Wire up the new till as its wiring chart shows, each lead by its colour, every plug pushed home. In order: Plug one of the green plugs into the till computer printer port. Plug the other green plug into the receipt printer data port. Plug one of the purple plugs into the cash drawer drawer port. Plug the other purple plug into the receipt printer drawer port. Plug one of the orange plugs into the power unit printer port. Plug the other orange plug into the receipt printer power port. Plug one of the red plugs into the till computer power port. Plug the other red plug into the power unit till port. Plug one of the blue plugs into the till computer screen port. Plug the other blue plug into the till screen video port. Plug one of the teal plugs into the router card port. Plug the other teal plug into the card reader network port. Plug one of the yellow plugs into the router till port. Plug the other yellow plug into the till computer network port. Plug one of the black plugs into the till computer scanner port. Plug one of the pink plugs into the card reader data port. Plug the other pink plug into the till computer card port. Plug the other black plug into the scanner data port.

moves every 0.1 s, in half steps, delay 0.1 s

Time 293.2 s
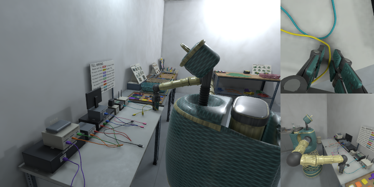C518 R545663617501600499584500554022e653571577

R497500500
hold
R498498499
hold
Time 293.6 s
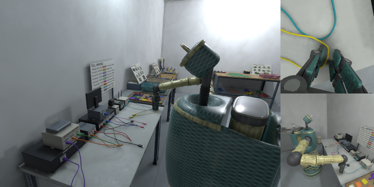C518 R545664617501600499584500554022e653571577

hold
hold
hold
R501498498
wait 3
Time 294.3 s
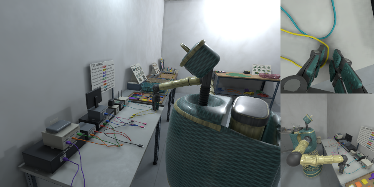C518 R545663617501600500584500554022e653571577

R490490493
R479480484500500500503
R475468483502500501503
R478458486500500500509
R487438490e501484496
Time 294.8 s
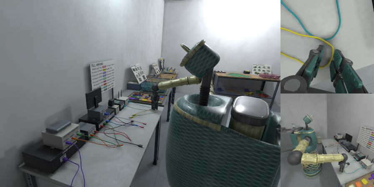C518 R542660615500600500584500554025e651569577

R495426496500500500503
R500434500
R498454499
R496476499
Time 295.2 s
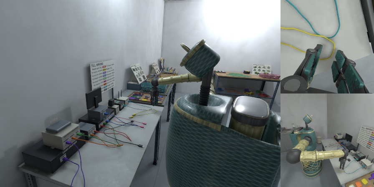C518 R541646614500600500584500554035e652565576

R498492499
hold
R501500498
R501496498
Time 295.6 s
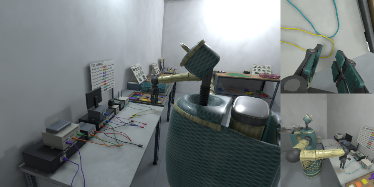C518 R540643614500600500584500554035e652564575

R498482499500498500500
R494468495500496500503
R481462488500486500500
R468466483500478500500e479484501
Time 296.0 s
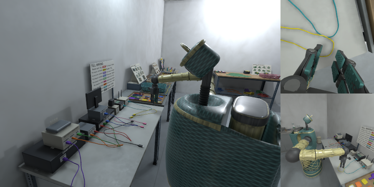C518 R540640614500600500584500555038e652563575

R468478483500478500500e478488503
R474492485500478500505
R463494479500466500500
R446494472500448500500
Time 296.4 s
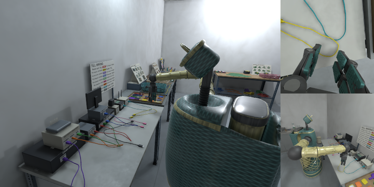C518 R534635611500600500574500568044e648559575

R435496466500436500500
R438496466499430502500e451488508
R441498468499428502500e454496511
R442500471500428503500e451494508
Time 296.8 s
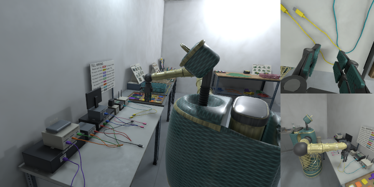C518 R521634604501600500537500593043e636554577

R439500468502426501500e450492507
R438498466500426500500e447494507
R438502466500428500500e442496507
R437516467499430502500e442500507
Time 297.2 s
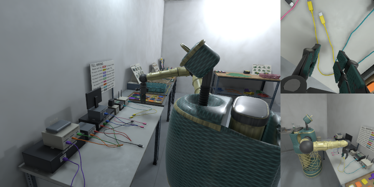C518 R508634597501600500482500598043e625553579

R437538467499442502500e438508508
R440558467499456502500e437514510
R451574473502468501500e443520509
R463578479502480501500e454520508
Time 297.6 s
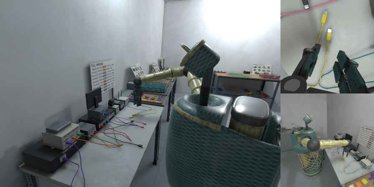C518 R495642591501600499442501581043e611554580

R481564488499490502500e471522508
R492544497e485518506
R498522499e498510503
hold
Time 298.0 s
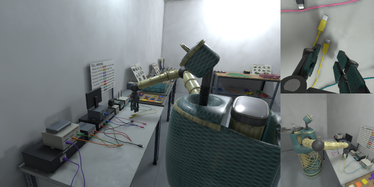C518 R490656588500600499433501575043e603558582

hold
R500498500
hold
R502500501
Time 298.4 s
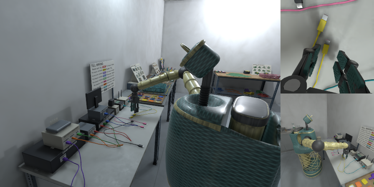C518 R489657588500600499434500575043e603558582

hold
R502500501
hold
hold
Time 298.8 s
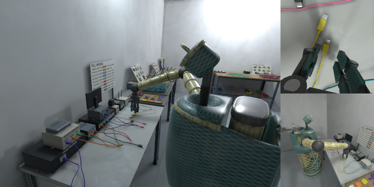C518 R490657588500600499434500575043e603558582

hold
R505508496503498500492
R510520493503496500488
R510530493500496500500
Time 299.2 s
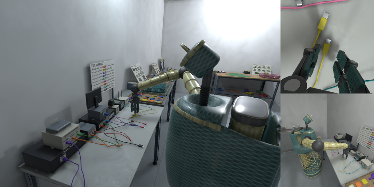C518 R491658588500600500433500574035e603558582

R508534496500496500500
R504532498
R501524498e496514505
R501512498
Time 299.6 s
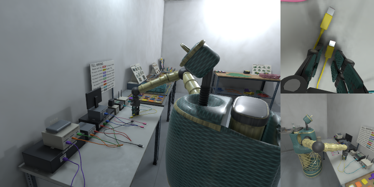C518 R492665587500600500431500573031e603560583

hold
R498510499501500498469
hold
hold
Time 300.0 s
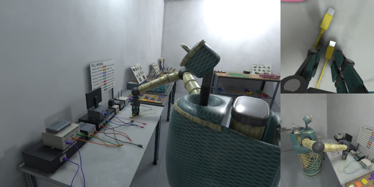C518 R492665587500600500431500573028e603561583

hold
hold
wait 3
R499492502
R499470504500502500500
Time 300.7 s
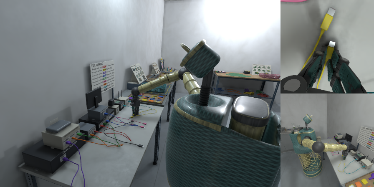C518 R492665587500600501431500573014e603561583

R496434515500508500500
R492408527500514500500e513472490
R488400539500518500500e507474490
R487410550500526500500e497474490
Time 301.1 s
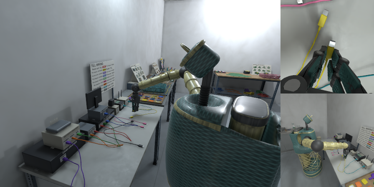C518 R491653590500600501435499576014e605557581

R485426566500542500500e484476491
R484446581501556498500e476482492
R486472592501566498500e466492495
R486492595503570500500e462498497
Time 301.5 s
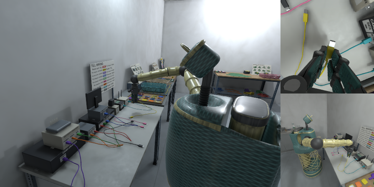C518 R488637605500600500461500592014e603552580

R486506595502570501500e457506500
R481518591502564501500e449514501
R474542583503548500500e440528503
R467560573503532500500e432540504
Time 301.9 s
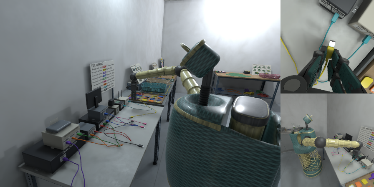C518 R485637625500600499511501599014e593554580

R464572558503520500500e434548505
R466574542504512501500e444548505
R473560525504506501500
R482542511
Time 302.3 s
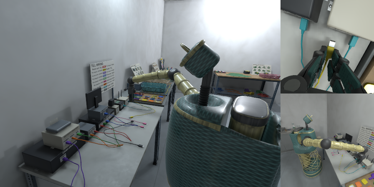C518 R478652638501600499529500596014e579563581

R487522500
hold
hold
hold
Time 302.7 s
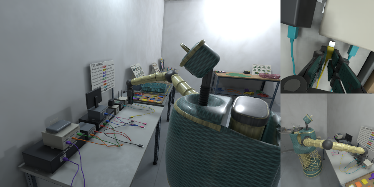C518 R475658640501600501529499596014e574567581

hold
hold
R500498497
R501498498
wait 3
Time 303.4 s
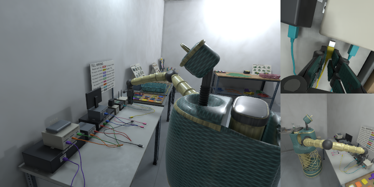C518 R475658640501600501529499596014e575567581

R500498500496500495500
R500498500496500489500
R496498499495500486500
R496498499495500486500
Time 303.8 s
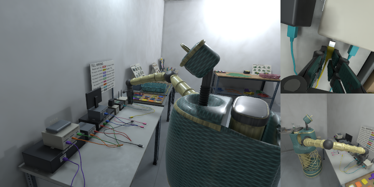C518 R475658640506600498529500596014e572568580

hold
hold
R498498499
hold
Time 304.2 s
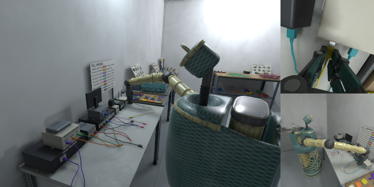C518 R475658640510599496529500596014e567569579

hold
R498498499
R496498499
R490498500
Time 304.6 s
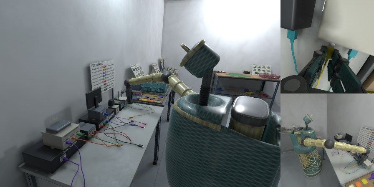C518 R474657640510599496529500596014e566569579

R490498503
R490498503
R489498502
R487498500
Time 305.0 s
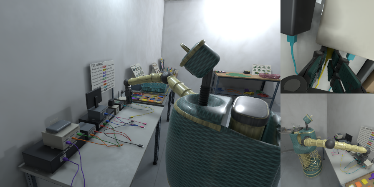C518 R473657641511599496530501596014e564570578

R485500504
R480502503
R480500503
R478500503
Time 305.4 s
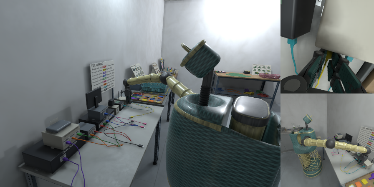C518 R471657641511599496529501596014e561571577

R475502503
R475502503
hold
R478502503
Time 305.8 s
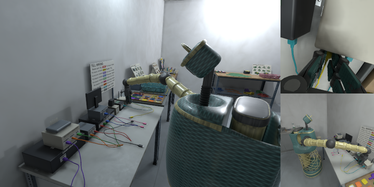C518 R471657641513599495530501596014e559572577

R482502501
R484502501
R486502499
R486502499
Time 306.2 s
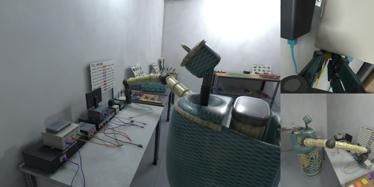C518 R471657641512599496530501595014e560572577

R486502499
R489502502
hold
R487502500
R484500501
R480500503
R476502505
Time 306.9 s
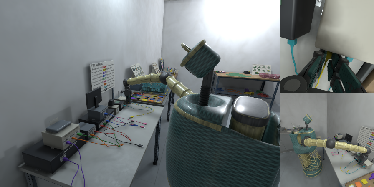C518 R471657641511599496530501596014e560571577

R471502505
R470502507
R465502506
R465502506
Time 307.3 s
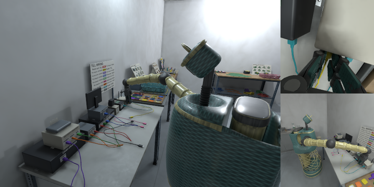C518 R471657642513599495529501596014e558573577

hold
R472500504
R479498501
R484498501e496506499
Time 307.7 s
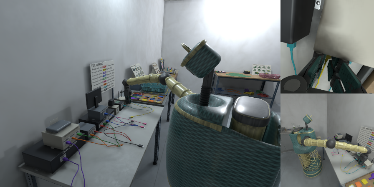C518 R470658642510599496530501595014e559572577

R487496498
R487496498
R487496498
R488496499
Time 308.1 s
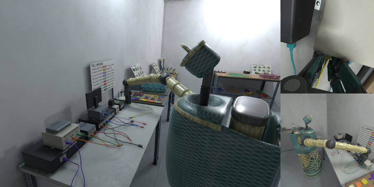C518 R470658642510599496530501595014e560572578

hold
R488496499501498498514
hold
hold
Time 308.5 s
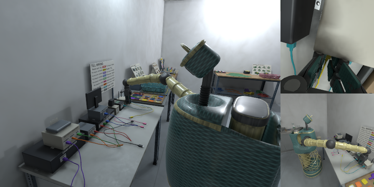C518 R470657642510599496530501595016e560572578

R491498506500500500500
R493496510
R497484508
R505470504501500498505
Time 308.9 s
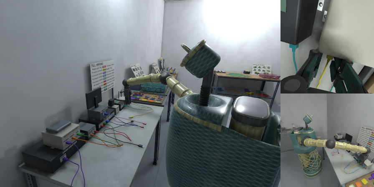C518 R469657641510599496529501596027e561572577

R518450489500498500500
R534442465500494500507
R545450447500488500500e580446508
R548460433499484502503e590448508
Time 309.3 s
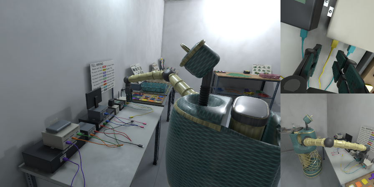C518 R474648636510599498526500596038e567564578

R545468421499478502500e589454505
R536474407499470502500
R517482398499462504500
R503492394498456506500
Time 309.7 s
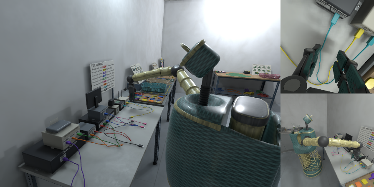C518 R483641619508600500507499600042e586554579

R495498394496452505500e533490500
R491502393496450505500e524496501
R493506394496452505500e519498502
R496512396496458505500e516500502
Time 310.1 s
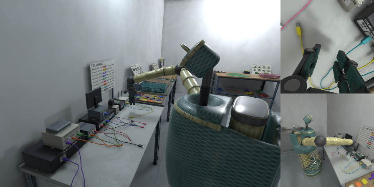C518 R482641596503600501472500596042e594550578

R501524406496468505500e513504502
R507538415498478503500e508508503
R508550433499486502500
R506554452497490500500
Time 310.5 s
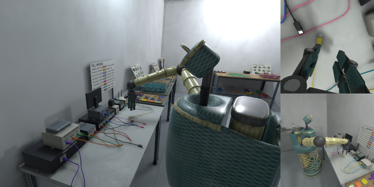C518 R482647577500600501452499588042e597550578

R506550472
R503538490
R500520497
R500504497
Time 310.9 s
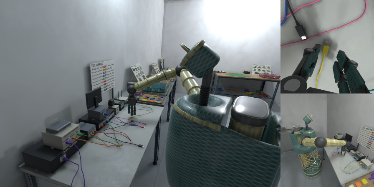C518 R483657572500600500450500586042e595553579

hold
hold
R507510500502496501494
R514522501502492501489e514516508
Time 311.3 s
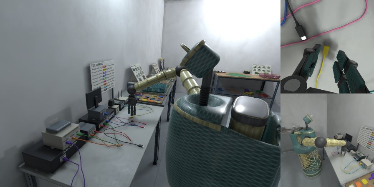C518 R483657572500600500449500586042e594553579

R516530499500490500500
R512534501500492500500
R506532499500496500500
R503526500
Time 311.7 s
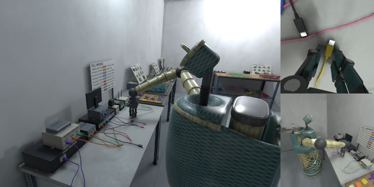C518 R486664572500600500444500583031e596556581

R503514500
R502510501500500500469
R502510501
hold
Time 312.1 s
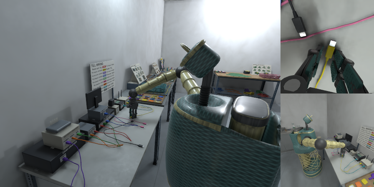C518 R487665572500600500444500583025e596557581

hold
hold
hold
R497494500
R496474499501502498500e502492497
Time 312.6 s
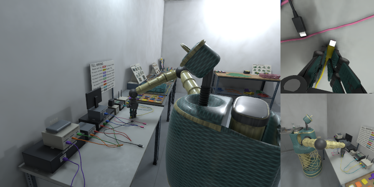C518 R487665572499600500444500583014e596557581

R486440495501506498500e503478492
R479414491500512500500e498464486
R468412489500522500500e489458482
R460426487500532500500e474462481
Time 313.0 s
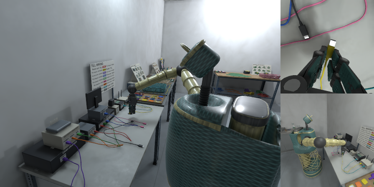C518 R483652571499600500450500586014e596552579

R453452482500548500500e459466479
R447474477500562500500e445468476
R445490473500568500500e439470474
R442500474500566503500e437474474
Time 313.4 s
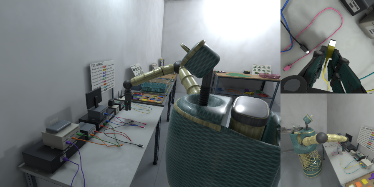C518 R473643567500600500487500599014e588545575

R439518478500556503500e431488478
R434534485500544503500e424504480
R434550490500528500500e424520485
R442558497500514500500e432530491
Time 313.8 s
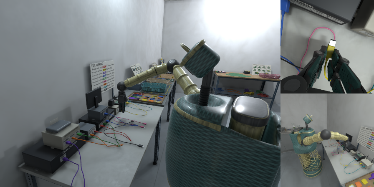C518 R459648563500600500525500597014e572542570

R462550501500506503500e454528498
R479536504
R492518504
R497506500
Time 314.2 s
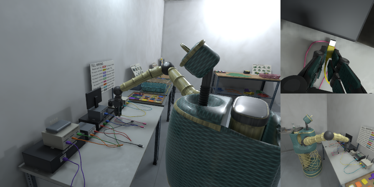C518 R452657564499600500530500596014e561547568

hold
hold
R497498500
R494496501
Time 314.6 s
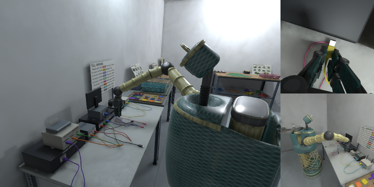C518 R452658564499600500529500596014e561548568

R492498501
R489498502
R488500503
R486500505
